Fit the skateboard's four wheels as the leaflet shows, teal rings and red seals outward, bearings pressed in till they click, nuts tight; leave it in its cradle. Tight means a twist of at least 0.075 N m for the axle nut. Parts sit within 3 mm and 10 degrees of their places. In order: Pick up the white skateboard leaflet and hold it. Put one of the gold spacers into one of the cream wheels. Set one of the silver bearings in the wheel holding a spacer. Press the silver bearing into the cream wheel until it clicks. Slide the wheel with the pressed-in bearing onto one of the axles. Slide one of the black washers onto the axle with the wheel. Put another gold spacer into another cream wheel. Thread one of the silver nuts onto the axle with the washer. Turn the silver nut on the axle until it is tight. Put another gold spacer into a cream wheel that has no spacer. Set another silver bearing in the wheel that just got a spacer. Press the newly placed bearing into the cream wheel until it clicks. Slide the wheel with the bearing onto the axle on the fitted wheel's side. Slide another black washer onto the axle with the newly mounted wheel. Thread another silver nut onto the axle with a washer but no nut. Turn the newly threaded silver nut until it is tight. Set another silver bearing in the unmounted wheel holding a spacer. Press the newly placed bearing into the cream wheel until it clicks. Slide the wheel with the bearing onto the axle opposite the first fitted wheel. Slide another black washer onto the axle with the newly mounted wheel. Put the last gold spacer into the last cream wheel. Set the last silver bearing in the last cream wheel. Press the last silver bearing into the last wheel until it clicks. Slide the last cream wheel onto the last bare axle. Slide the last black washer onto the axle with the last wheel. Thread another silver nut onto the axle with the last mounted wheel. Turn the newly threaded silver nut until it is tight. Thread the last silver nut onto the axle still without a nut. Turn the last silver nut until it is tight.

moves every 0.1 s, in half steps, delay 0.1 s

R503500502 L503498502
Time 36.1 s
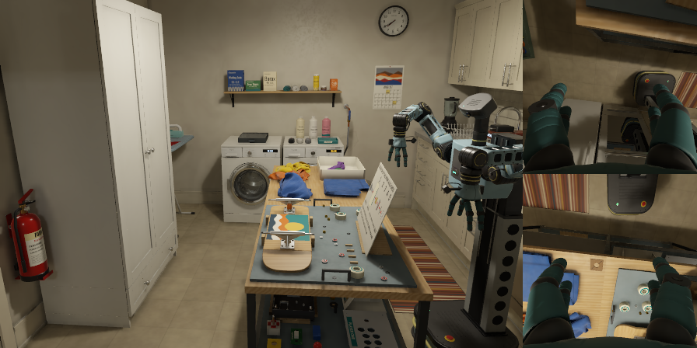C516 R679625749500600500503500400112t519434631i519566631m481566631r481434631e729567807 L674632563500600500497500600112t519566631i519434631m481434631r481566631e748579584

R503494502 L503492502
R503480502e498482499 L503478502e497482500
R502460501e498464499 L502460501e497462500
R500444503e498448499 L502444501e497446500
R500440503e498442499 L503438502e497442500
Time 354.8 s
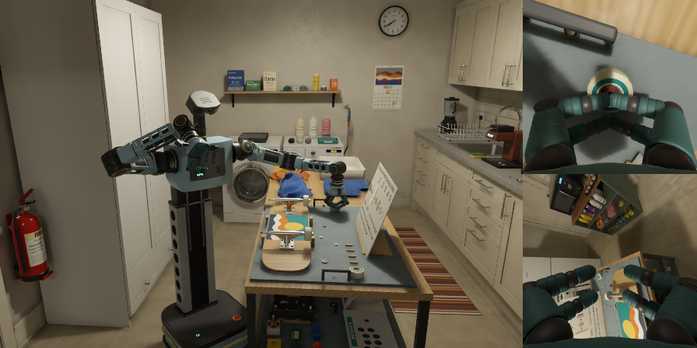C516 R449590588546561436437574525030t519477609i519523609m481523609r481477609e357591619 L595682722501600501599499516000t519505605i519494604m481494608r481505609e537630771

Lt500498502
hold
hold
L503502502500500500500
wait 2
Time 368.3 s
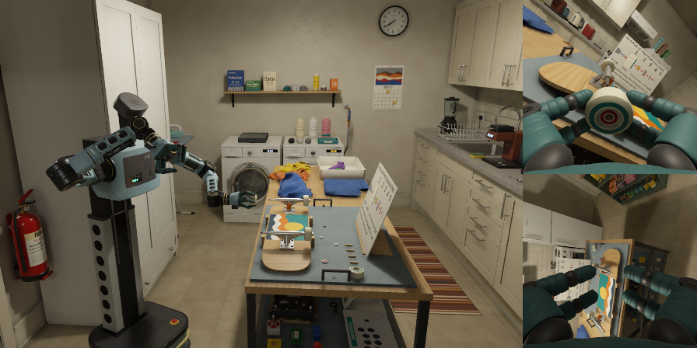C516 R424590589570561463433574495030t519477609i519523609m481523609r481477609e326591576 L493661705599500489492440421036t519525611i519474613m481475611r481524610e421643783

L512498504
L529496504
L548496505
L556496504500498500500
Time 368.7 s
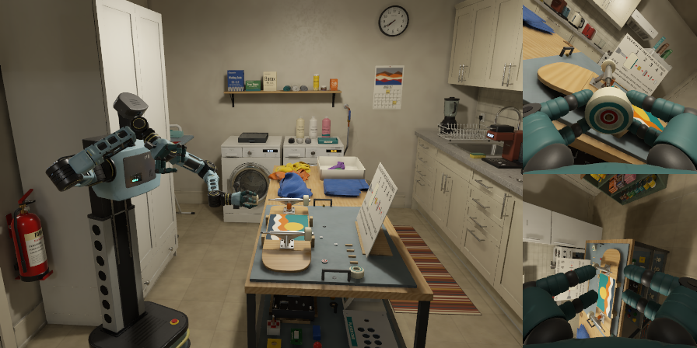C516 R424590589570561463433574495030t519477609i519523609m481523609r481477609e326591576 L497661705599500490492440420036t519525611i519474613m481475611r481524610e422642782

L553498501
L543498499
L526498499
hold
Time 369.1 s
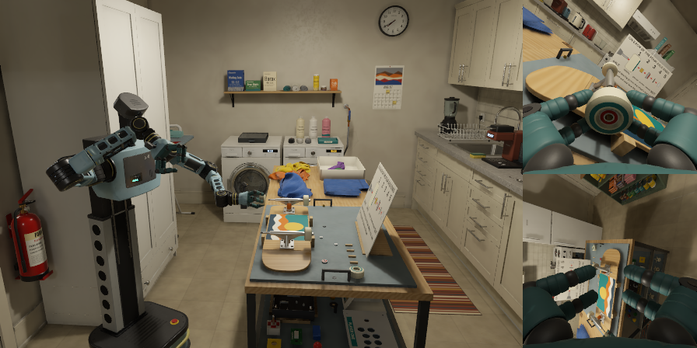C516 R424590589570561463433574495030t519477609i519523609m481523609r481477609e326591576 L505661705600500490492440420036t519525611i519474613m481475611r481524610e423643780

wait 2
L499498502
L502498501
L504496501500502500500
L506496499
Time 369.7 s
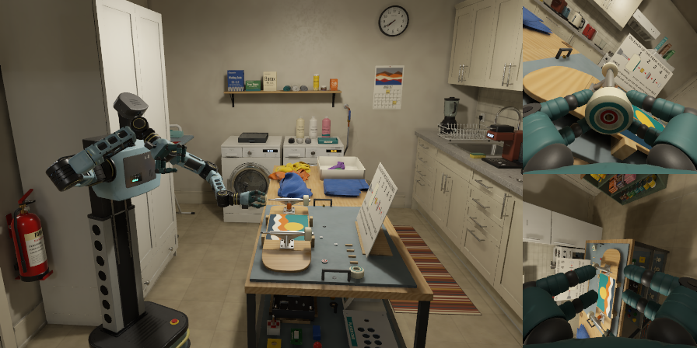C516 R424590589570561463433574495030t519477609i519523609m481523609r481477609e326591576 L505661705600500490492440420036t519525611i519474613m481475611r481524610e424643780

L506496499
L507498500
L507498500
L507498500
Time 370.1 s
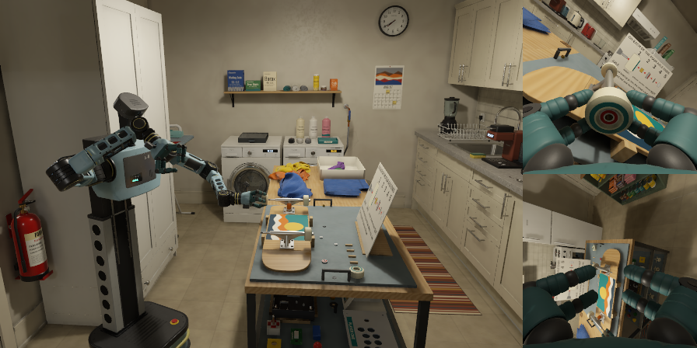C516 R424590589570561463433574495030t519477609i519523609m481523609r481477609e326591576 L507661705599500490492440420036t519525611i519474613m481475611r481524610e424642780

L507498500
L508498499
L510498500
L513498499
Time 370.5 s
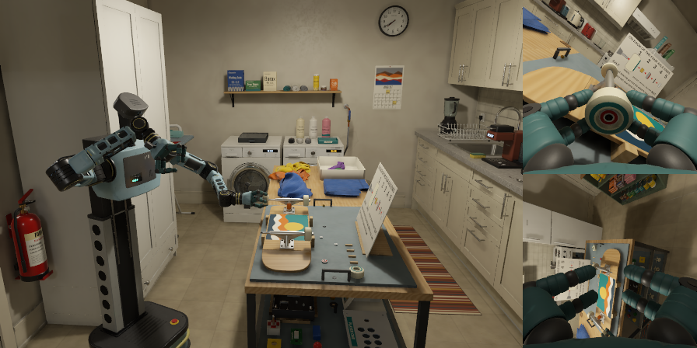C516 R424590589570561463433574495030t519477609i519523609m481523609r481477609e326591576 L508661705599500490492440420036t519525611i519474613m481474611r481524609e424642779

L514498498
L516496499
L516496499
L514496498
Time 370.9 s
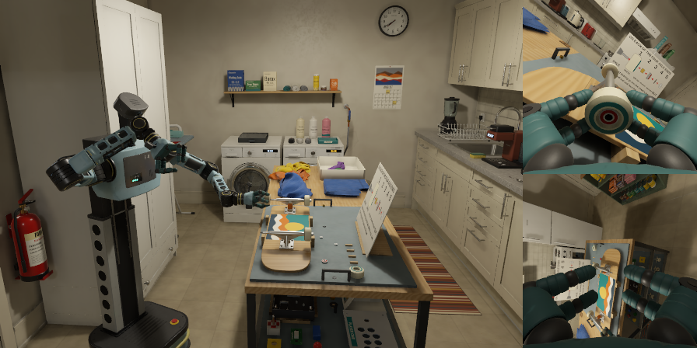C516 R425590589570561463433574495030t519477609i519523609m481523609r481477609e326591576 L510661705599500490492440420036t519525611i519474613m481474611r481524609e425643778

L511496498
L511496498
L511496498
L514496498
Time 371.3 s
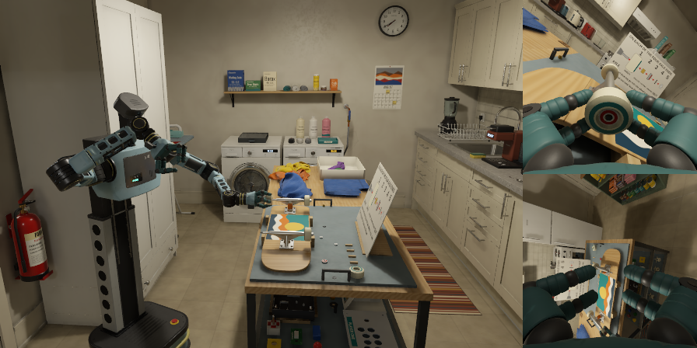C516 R424590589570561463433574495030t519477609i519523609m481523609r481477609e326591576 L513661704599500490492440420036t519525611i519473613m481474611r481524609e425643777

L514496498
L513496499
L510496500
L508496499
